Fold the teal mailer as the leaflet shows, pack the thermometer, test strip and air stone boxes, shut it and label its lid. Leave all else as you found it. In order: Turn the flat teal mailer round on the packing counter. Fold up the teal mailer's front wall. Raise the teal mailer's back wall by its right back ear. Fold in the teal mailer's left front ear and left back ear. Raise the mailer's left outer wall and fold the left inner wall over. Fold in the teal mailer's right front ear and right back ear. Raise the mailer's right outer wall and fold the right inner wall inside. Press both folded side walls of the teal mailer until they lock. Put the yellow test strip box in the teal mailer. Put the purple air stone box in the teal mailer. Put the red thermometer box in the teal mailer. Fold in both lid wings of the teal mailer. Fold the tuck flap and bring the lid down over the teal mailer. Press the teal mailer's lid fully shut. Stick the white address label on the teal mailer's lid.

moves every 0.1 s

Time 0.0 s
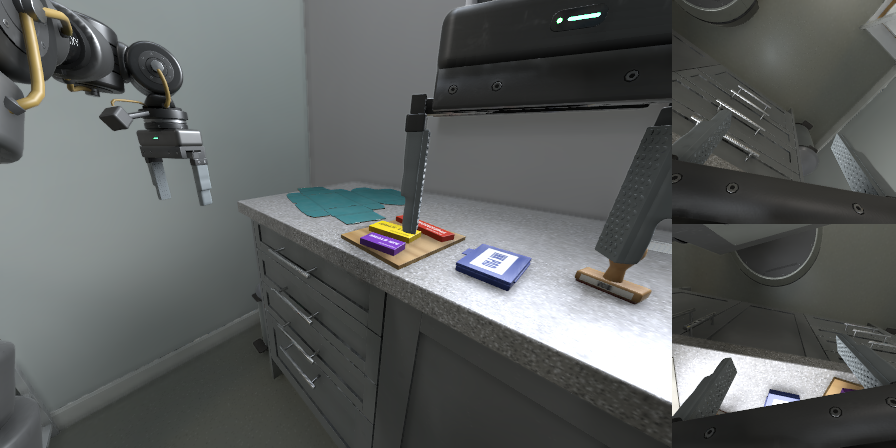C520 R529516287500600500408500539110e577479250 L424527360499600500408500539110e434476295 E522520

hold
R500499500 L500499500
R500495500e500496500 L500495500e500495500
R500491500e500490500 L500490500e501490500
R500486499e500485500 L500485500e501485500
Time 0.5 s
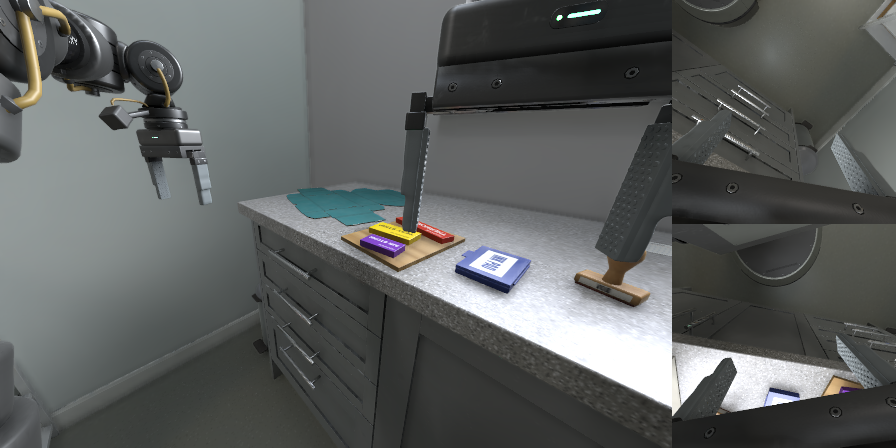C520 R529516287500600500408500539110e577479249 L424527361499600500408500539110e434476295 E522520

R500482499e500481500 L501481499e501481501
R500477500e500478500 L500477500e499478500
R500473500e501476499 L500473500e495476499
R500471500e502477499 L500471500e492477498
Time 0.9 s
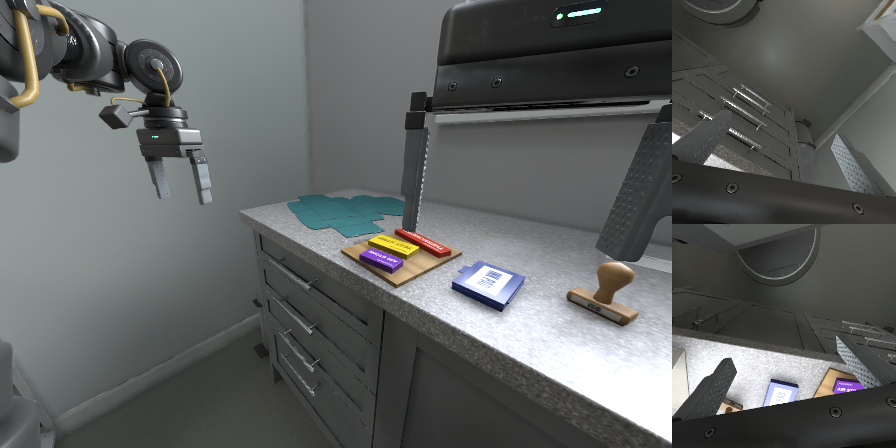C520 R529516287500600500408500539110e577479249 L424527361499600500408499539110e433476295 E522520

R500473500e501477499 L500474499e495477499
R500477500e500477500 L500477500e500478500
R501479500e500477500 L500479500e502477501
R501478500e500477500 L500478500e501477500
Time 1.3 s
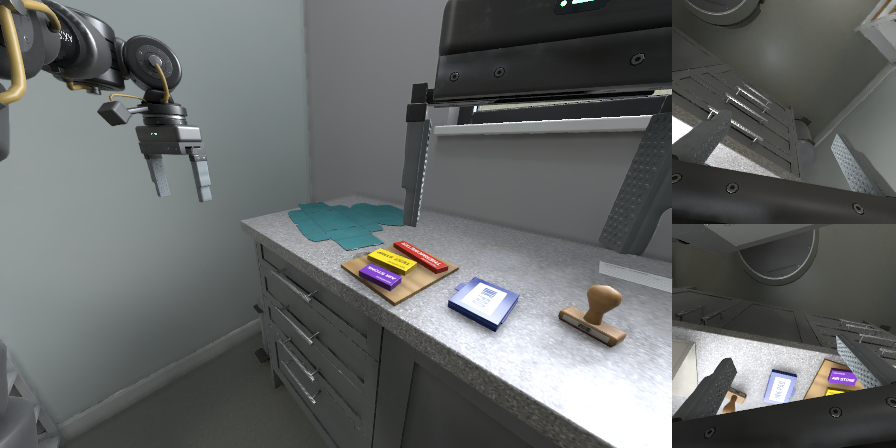C520 R529515287500600500408500539110e577479249 L424526360499600500408499539110e432476294 E522520

R500476500e500477500 L500476500e499477500
R499476499e500477500 L500476500e498477500
R500477500e500477500 L500477500e500477500
R500477500e500477500 L500477500e500477500
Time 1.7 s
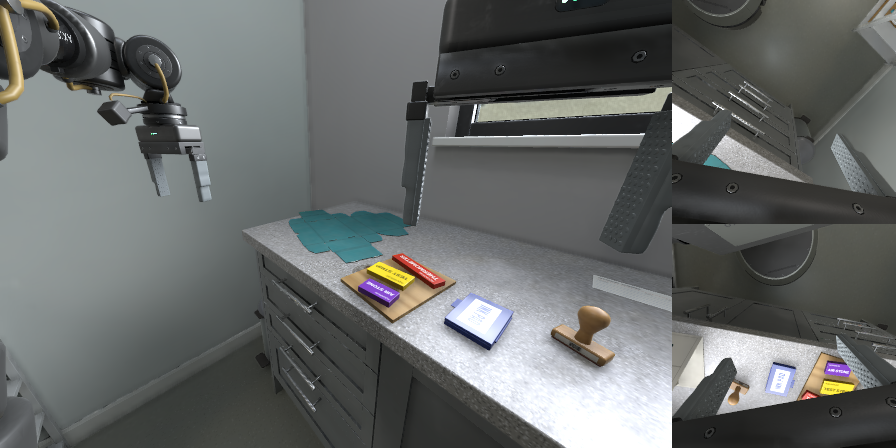C520 R529515287500600500408500539110e577478249 L424526361500600500408500539110e432475294 E522520

R500478500e500477500 L501478500e502477500
R500477500e500477500 L500477500e500477500
R500478500e500478500 L500478499e501478500
R500477500e500478500 L500477500e499478500
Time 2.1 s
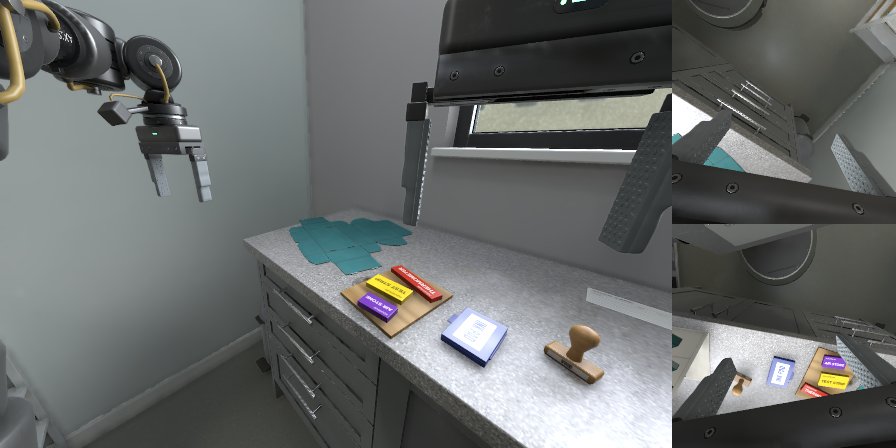C520 R529515287500600500408500539110e577479249 L424526361500600500408500539110e432476294 E522520

R500479500e500478500 L500479500e501478500
R501478500e500478500 L500478500e500478500
R500478500e500478500 L500477500e500478500
R500477499e500477500 L500477500e500478500
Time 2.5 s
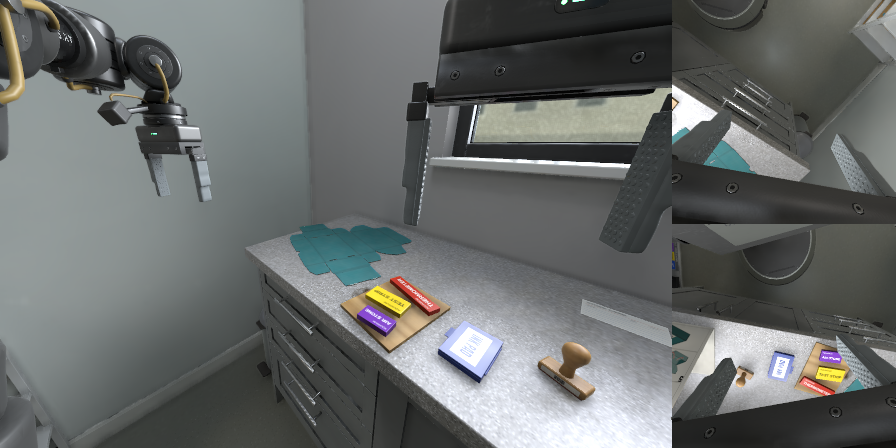C520 R529515287500600500408500539110e577478249 L424526361499600500408500539110e432475294 E522520

R500477499e500478500 L500477499e500478500
R500478500e500478500 L500479499e502478501
R500478500e500478500 L500478500e500478500
R500479500e500478500 L501478500e500478500
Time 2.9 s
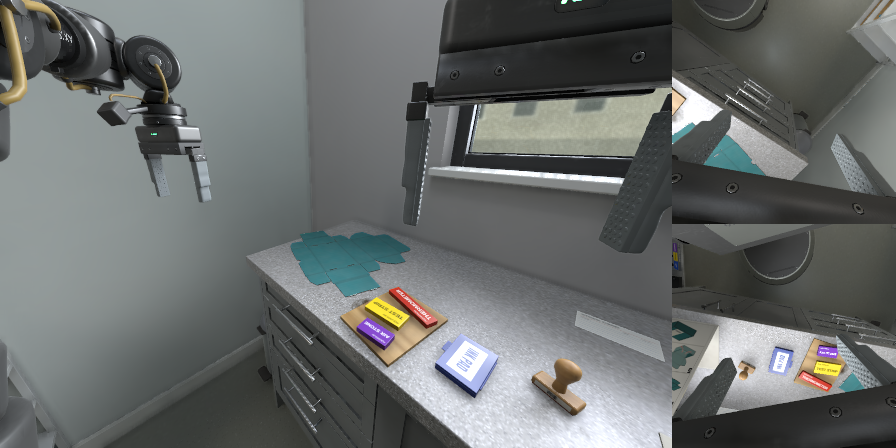C520 R529515287500600500408500539110e577479249 L424526360499600500408499539110e432476294 E522520

R500478500e500478500 L500478500e500478500
R500479500e500478500 L500479500e502478501
R500482500e499478501 L500482500e506478502
R501486500e499480501 L501486500e509480502
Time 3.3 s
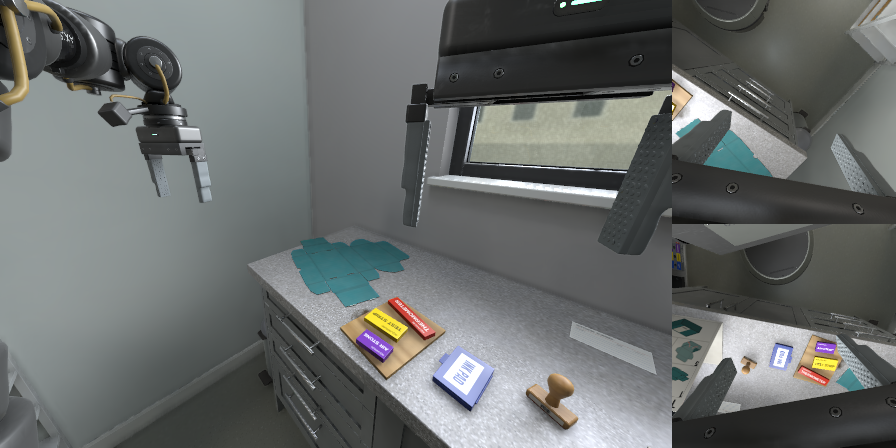C520 R529515287500600500408500539110e577478249 L424526361499600500408499539110e433475295 E522520

R501491500e499487501 L501491500e507487501
hold
hold
hold
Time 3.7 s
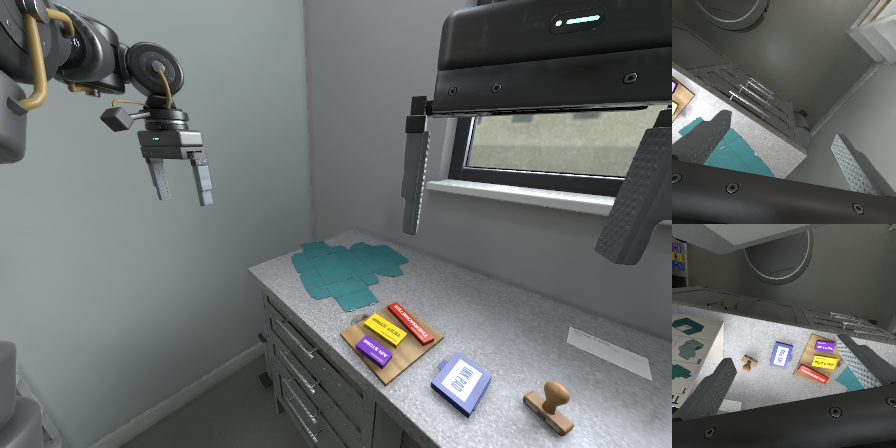C520 R529517287500600500408500539110e576479250 L424528361499600500408500539110e435476295 E522520

B500500502
B500500509
B500500519
B500500530
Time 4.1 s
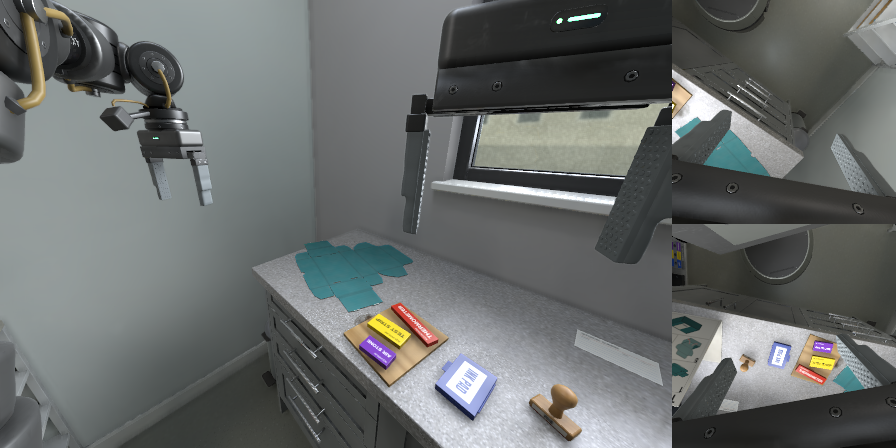C520 R529516287500600500408500539110e576479250 L424527361499600500408499539110e433476294 E522520

L497500499 B500500539
R497499500 B500500548
L498499499 B500500555
B500500562
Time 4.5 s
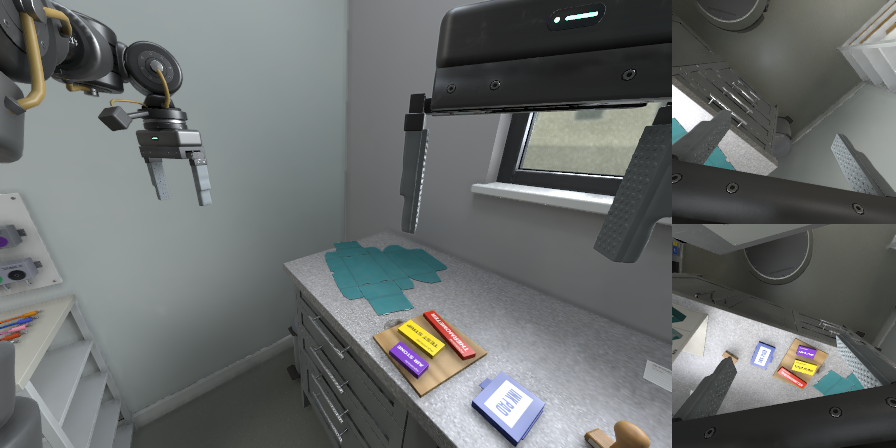C520 R528516288500600500408500539110e576479249 L424527360499600500408499539110e434476295 E522520

B500500568
L499500499 B500500573
B500500576
B500500579
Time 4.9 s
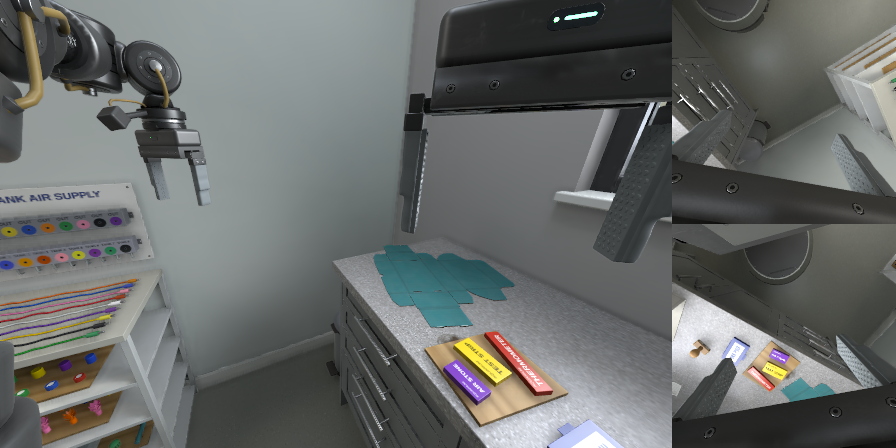C520 R528516288500600500408500539110e576479249 L424527360500600500408500539110e434476295 E522520

B500500581
R500500499 B500500581
B500500580
B500500578
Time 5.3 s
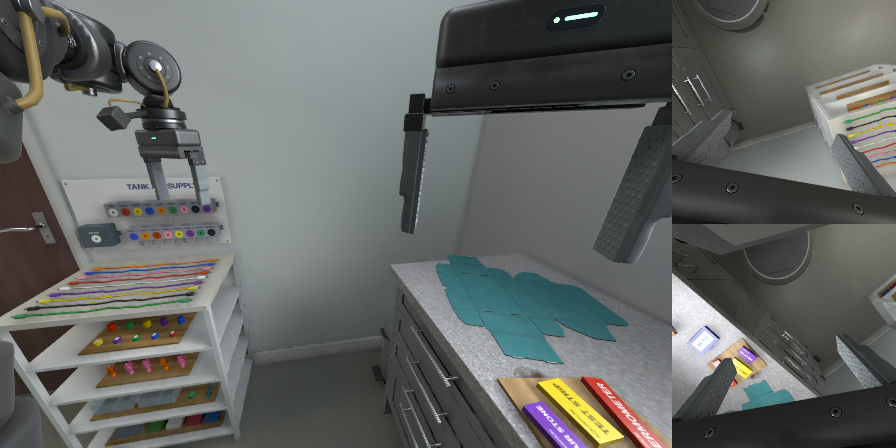C520 R528516287500600500408500539110e576479249 L424527360500600500408500539110e434476295 E522520

B500500573
B500500569
B500500564
L501499500 B500500557
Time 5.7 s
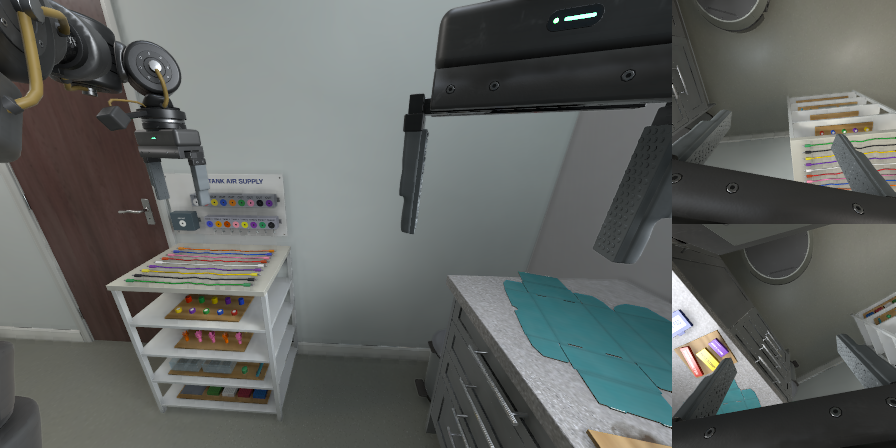C520 R528516287500600500408500539110e576479250 L424527360500600500408500539110e434476295 E522520

B500500548
B500500539
B500500530
L502499500 B500500521
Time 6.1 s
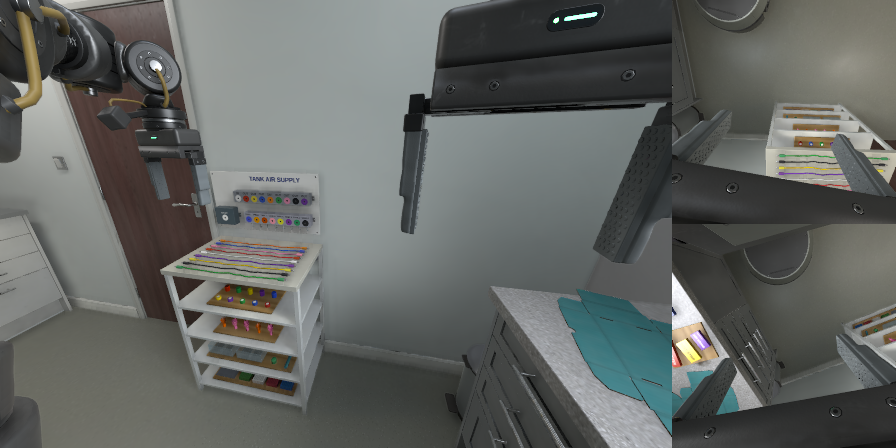C520 R528516287500600500408500539110e576479250 L424527360500600500408500539110e434476294 E522520

R502500500 L502500500 B500500511
L502500501 B502500503
B510500500
R502500500 B521500499
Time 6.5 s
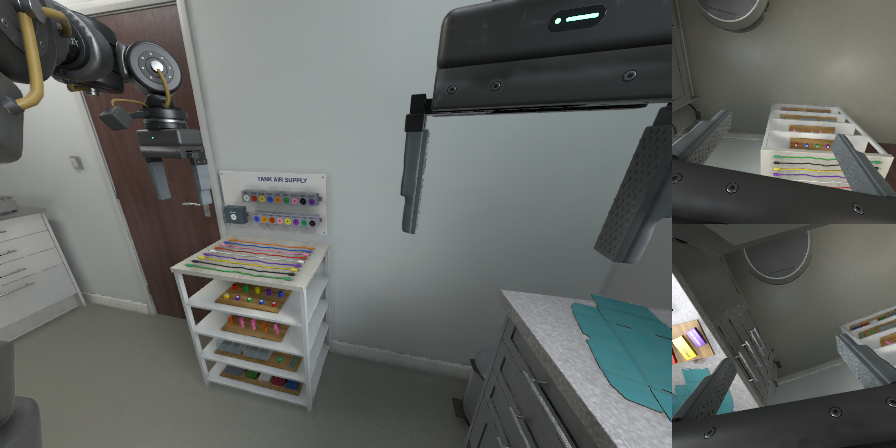C520 R529516288500600500408500539110e577479251 L424527361500600500408500539110e435476296 E522520

L502501503 B532500500
B541500500
B549500500
B557500499
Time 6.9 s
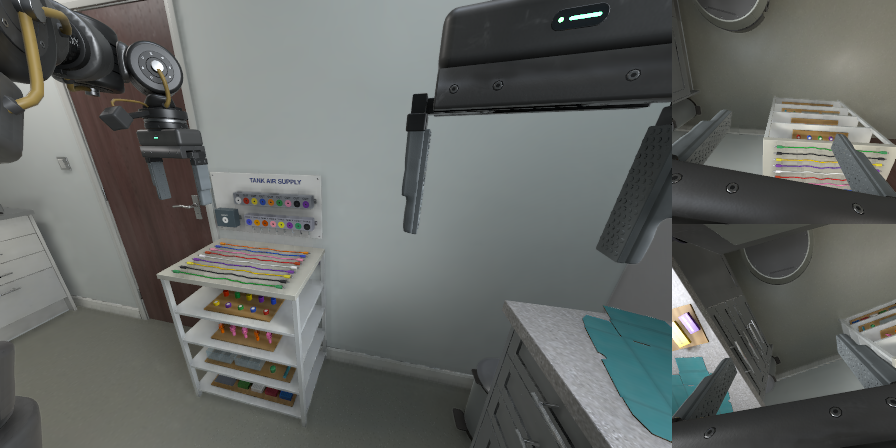C520 R529516287500600500408500539110e577479250 L424527361500600500408500539110e434476295 E522520

B561500499
B566500499
B567500500
B568500500
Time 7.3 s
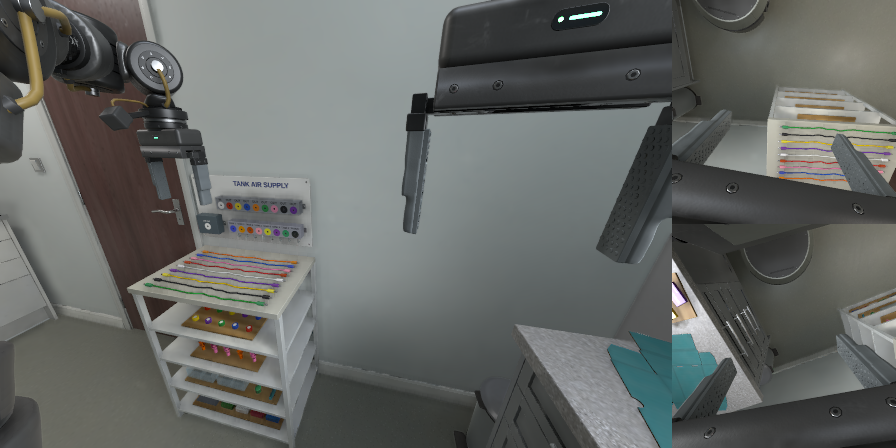C520 R529516287500600500408500539110e577479250 L424527361499600500408499539110e434476295 E522520

B565500500
B562500499
B557500499
B549500500
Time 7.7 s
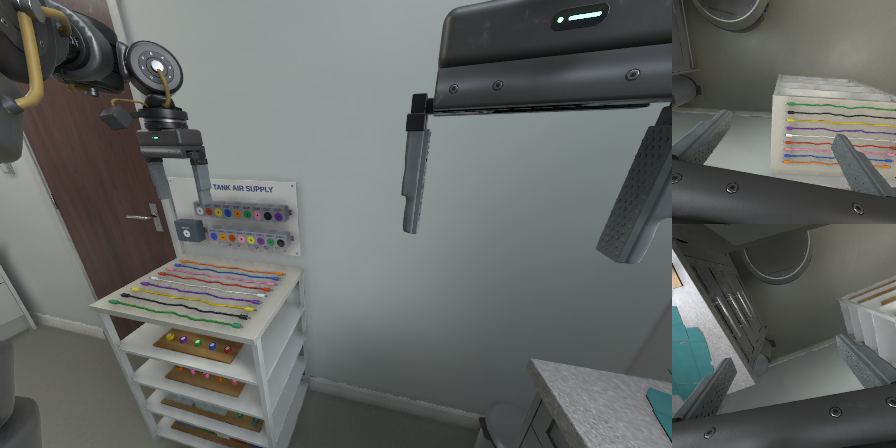C520 R529516287500600500408500539110e577479249 L424527360499600500408500539110e434476294 E522520

B541500500
B532500500
B520500500
B510500500
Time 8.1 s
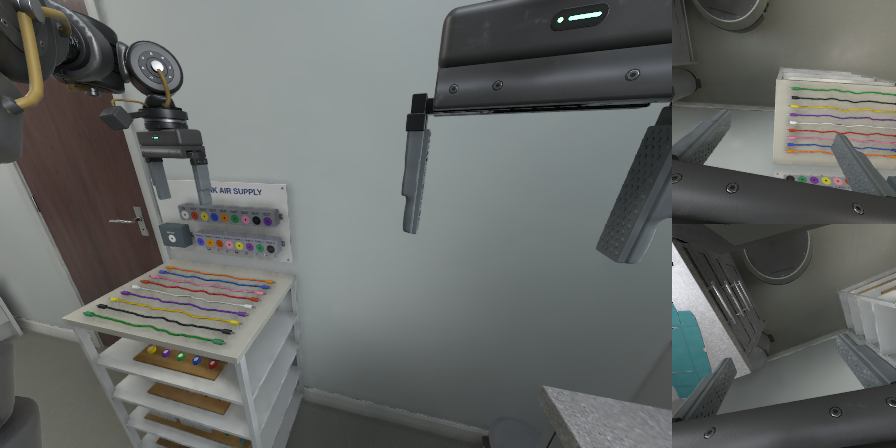C520 R529517287500600499408500539110e577479249 L424527360499600500408500539110e434476294 E522520

B503500496
B500500488
B499500478
B499500467
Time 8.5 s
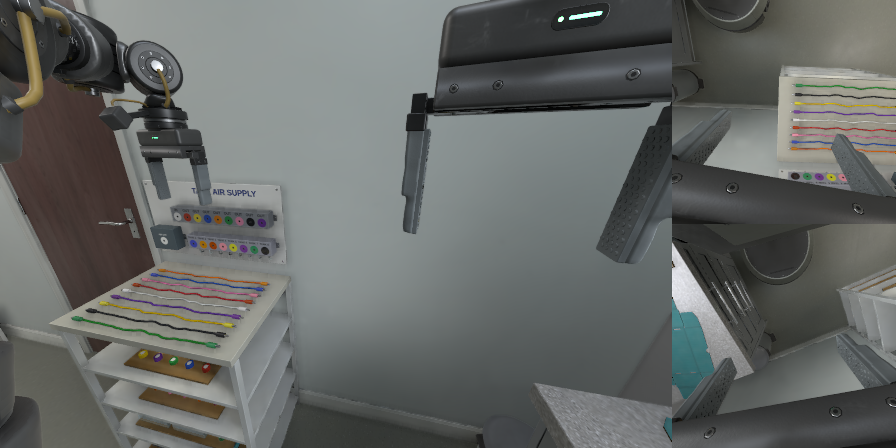C520 R529516287500600500408500539110e577479250 L424527361500600500408500539110e435476295 E522520

L503500502 B500500457
B500500448
B500500441
L501499499 B500500434
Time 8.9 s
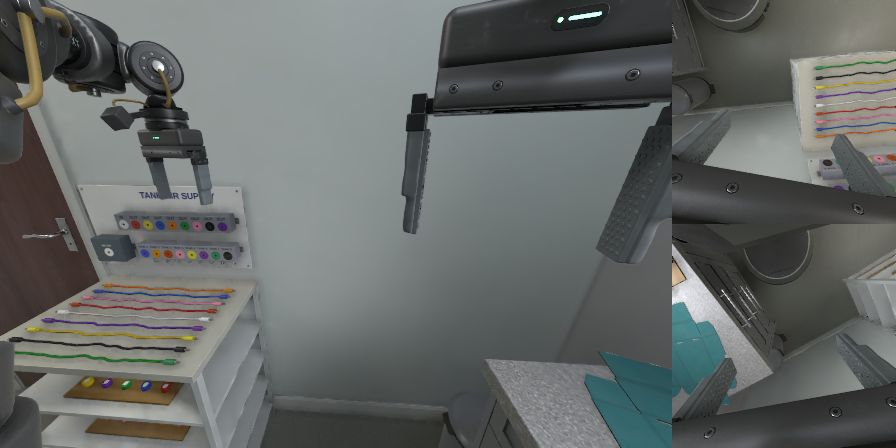C520 R529516287500600500408500539110e577479249 L424527361500600500408500539110e434476295 E522520

B500500428
R501500499 L502500500 B500500423
R502500499 B500500422
B500500420
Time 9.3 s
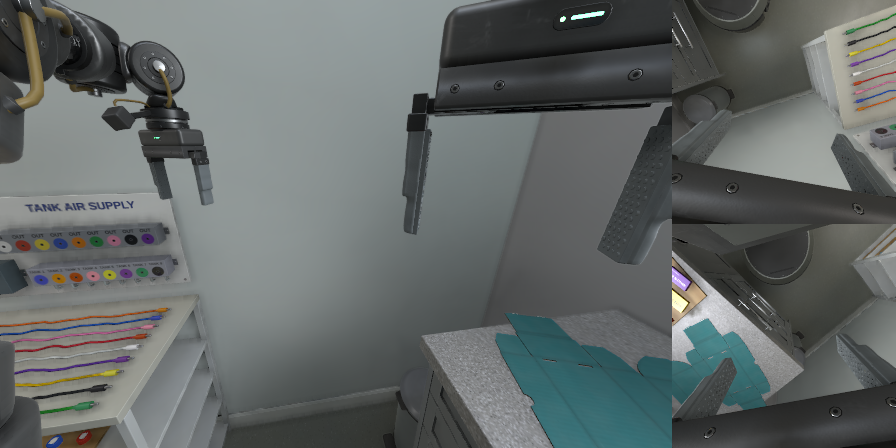C520 R529516287500600500408500539110e577479249 L425527361500600500408500539110e434476295 E522520

B500500420
B500500423
B500500426
B500500429
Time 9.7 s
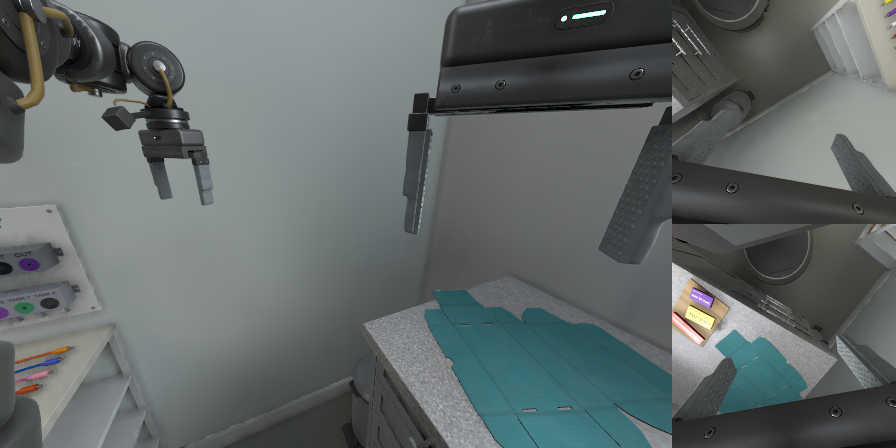C520 R529516287500600500408500539110e578479247 L425527361499600500408499539110e436476297 E522520

B500500436
B500500444
B500500451
R499500500 L498500499 B500500460
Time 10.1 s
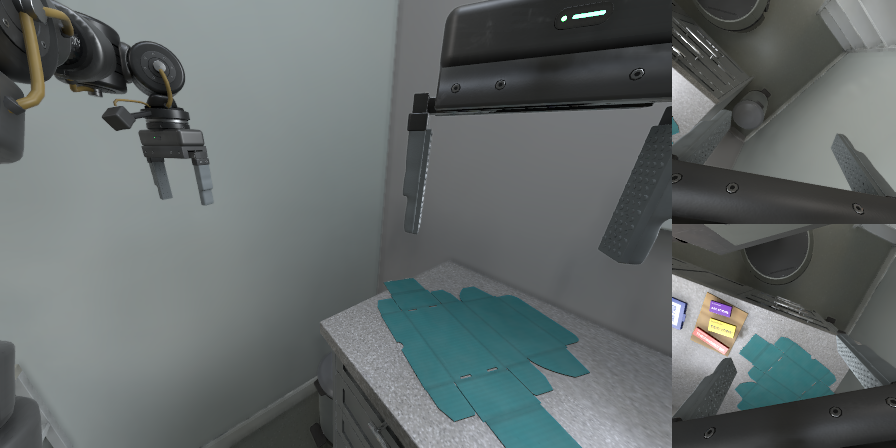C520 R529516287500600500408500539110e577479249 L425527361499600500408499539110e434476295 E522520

B500500470
B500500481
B500500491
R498500500 L498500499
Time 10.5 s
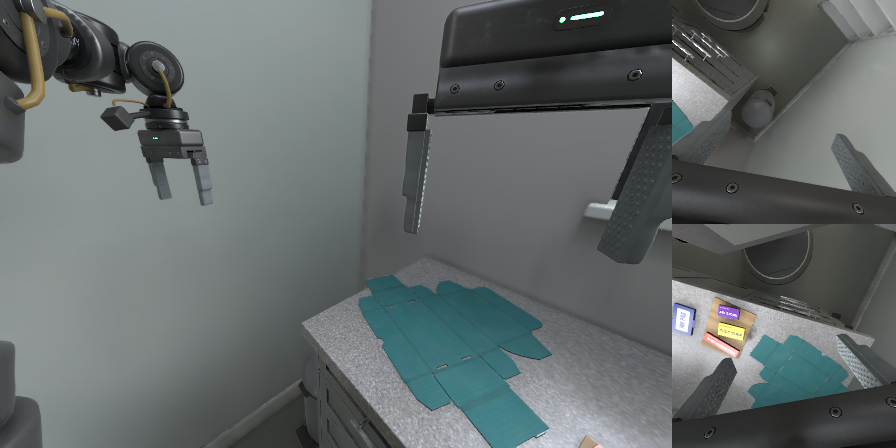C520 R529516287500600500408500539110e577479249 L424527361499600500408499539110e434476295 E522520

hold
hold
hold
hold
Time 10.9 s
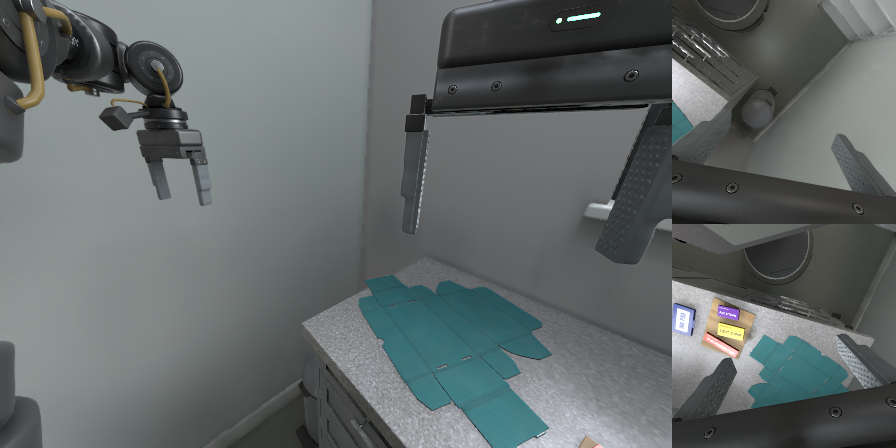C520 R529516287500600500408500539110e577479250 L424527360500600500408500539110e435476295 E522520

hold
L499501500500499500500
L496502501499497501500
L493503501499494502500
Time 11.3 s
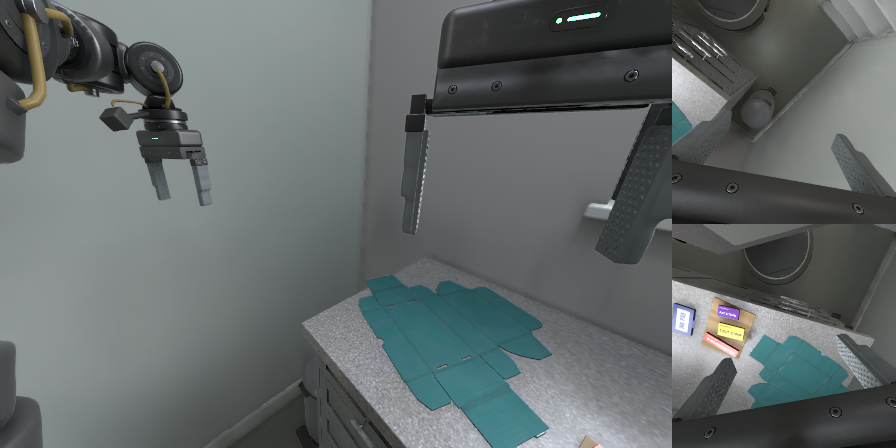C520 R529516287500600500408500539110e577479250 L424528361499600500407499537110e435476295 E522520

L490505502499491503500
L488506503498488504500
L484508503497486506500
L481508503498483507500
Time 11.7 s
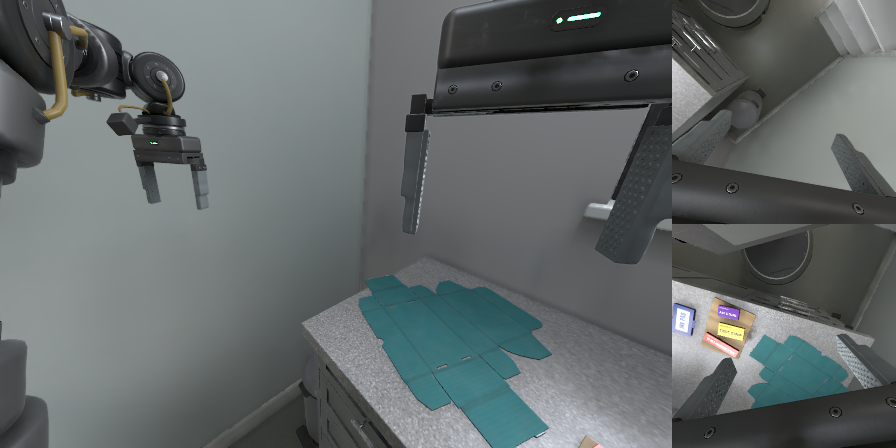C520 R529516287500600500408500539110e576479250 L420530361495600497403496525110e436477298 E522520

L478509503498480508500
L475509502498477509500e507508517
L472509501498475511500e507510519
L469508501498474513500e510511520
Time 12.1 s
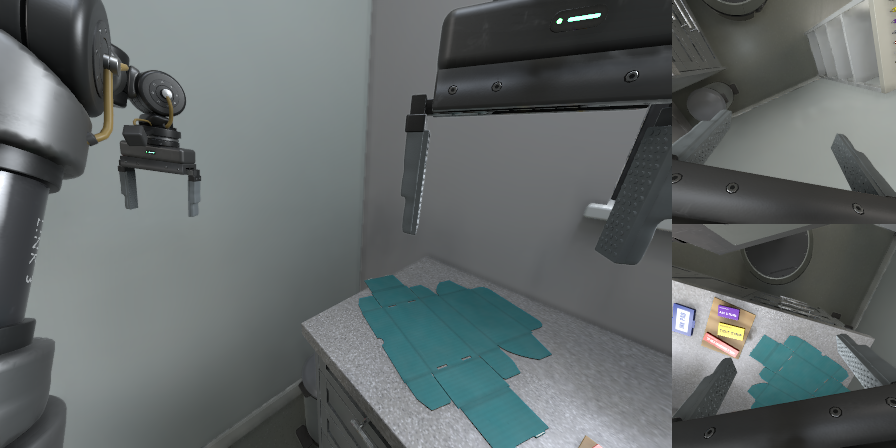C520 R529516287500600500408500539110e576479250 L410533363485599491401485497110e439480304 E522520

L467507499499472515500e513512520
L466504497500469517500e514514521
L466501495501468520500e515516522
L465497494502466522500
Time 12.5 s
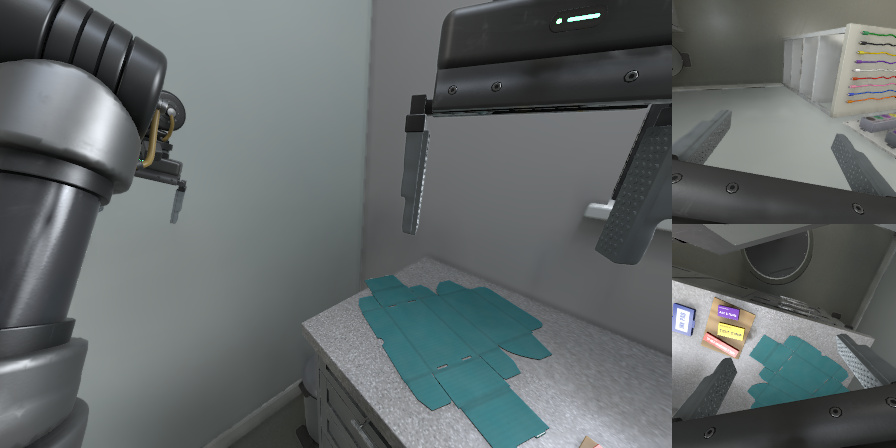C520 R529516287500600500408500539110e577479250 L395536362468593480419462454110e444485312 E522520

L464493493504466525500
L465488491505465528500
L469483490507466531500e519525526
L473477490509466534500
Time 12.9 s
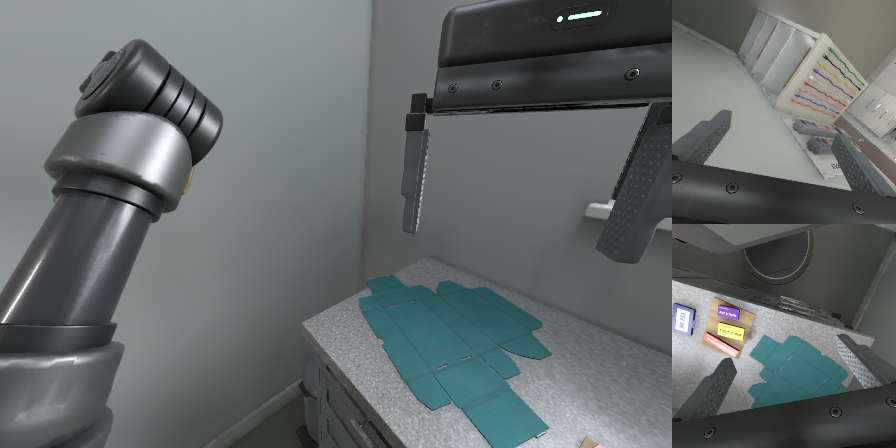C520 R529516287500600500408500539110e577479249 L382531358449579466468446423110e451493321 E522520

L476471490511467538500
L483465491513469540500e521532525
L492459493515471543500e520534524
L501454496517474547500e520537523
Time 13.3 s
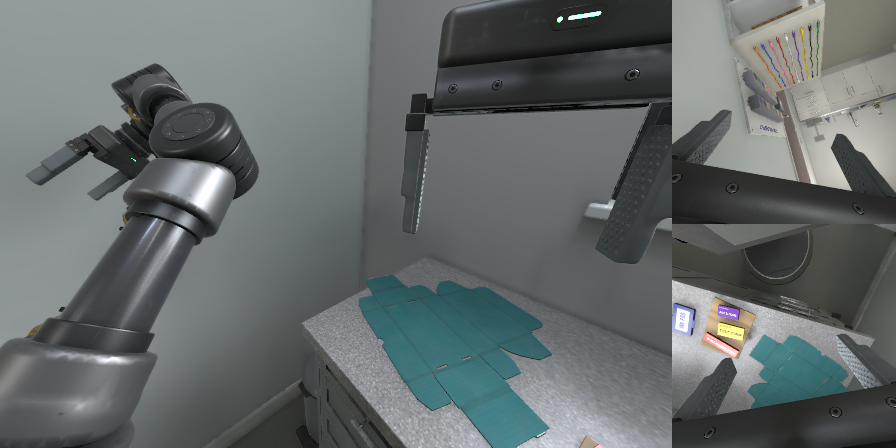C520 R529516287500600500408500539110e577479249 L374518355431553451532462413110e459505331 E522520

L510451499518477550500e522541522
L522448504520482553500e523544521
L535448508521487555500e523547519
L547449513522492557500e522550517
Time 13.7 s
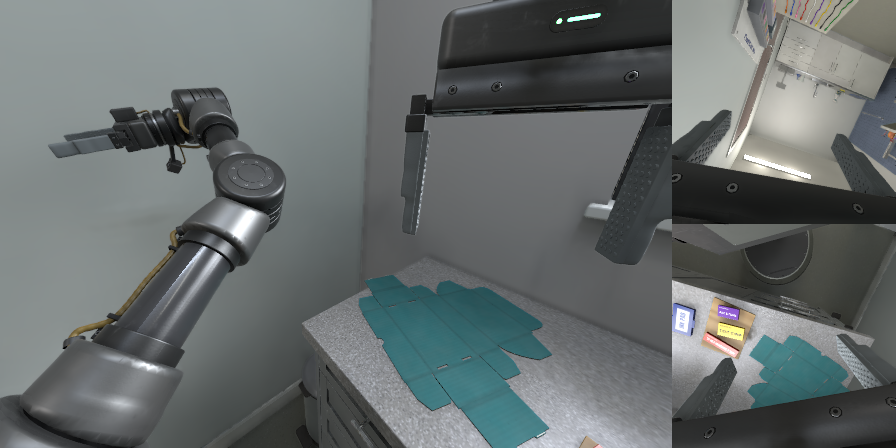C520 R529517287500600500408500539110e577479249 L382498356421515440561522424110e468522339 E522520

L556454515522496557500e519552515
L561460514520499556500e513553514
L559465510516500554500e503554514
L550471503511499548500
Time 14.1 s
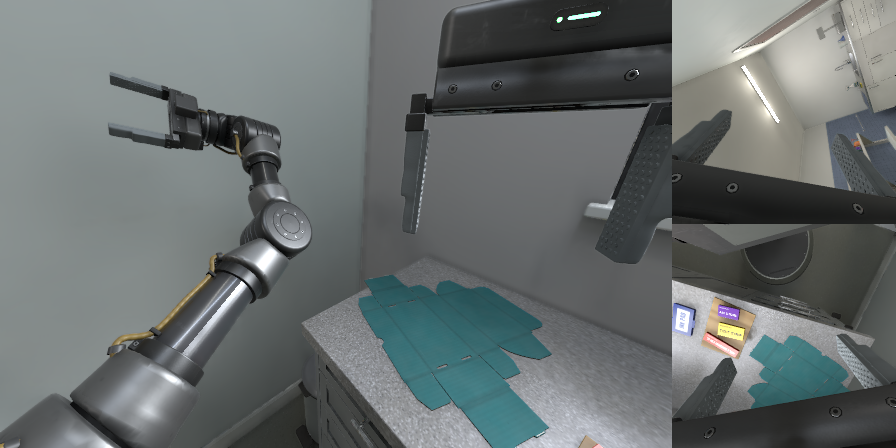C520 R529516287500600500408500539110e576479249 L405482361428473437523577441110e473541344 E522520

L538474492506495542500
L530475482501488536500
L528475474498481532500
L532479472495477528500e434541513
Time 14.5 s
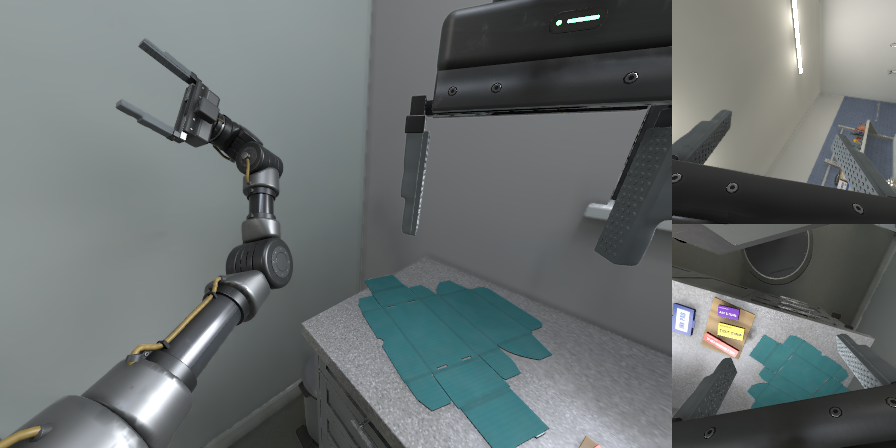C520 R529517287500600500408500539110e576479249 L419472355458445428488582444110e459559350 E522520

L541487476494475526500e428539506
L554497483493474526500e427537499
L566510493493475528500
L576525503492477532500
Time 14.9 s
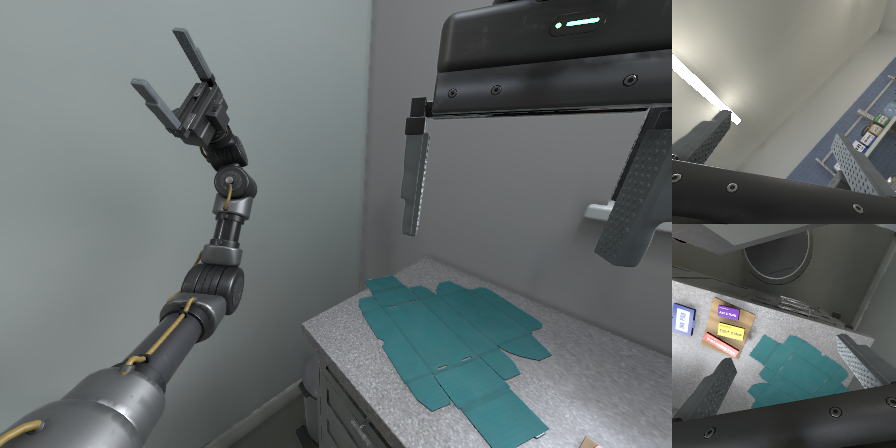C520 R529517287500600500408500539110e577479250 L436469349500432426480572434110e432574351 E522520

L584541514489482536500
L591555524484490543500
L596563531476502549500
L601565533466513554500
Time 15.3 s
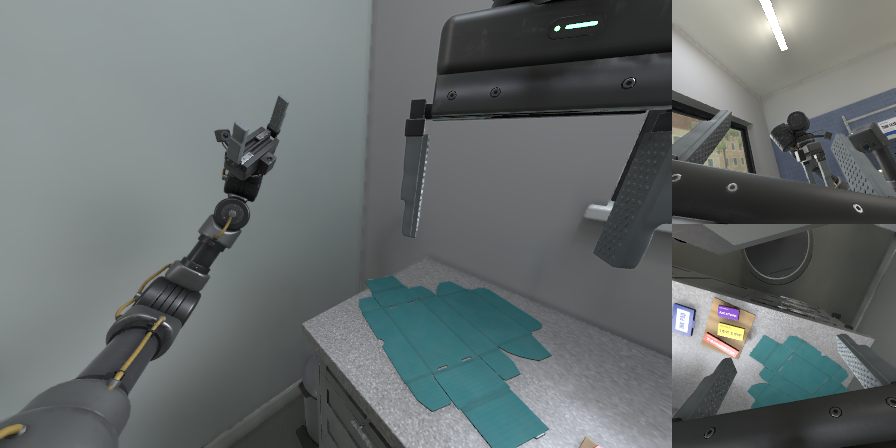C520 R529517287500600500408500539110e577480250 L475490357552435445456535417110e411580345 E522520

L602562529457521556500e500485503
L594554522454522554500
L583546514455520549500
L574541508457517545500e525476510
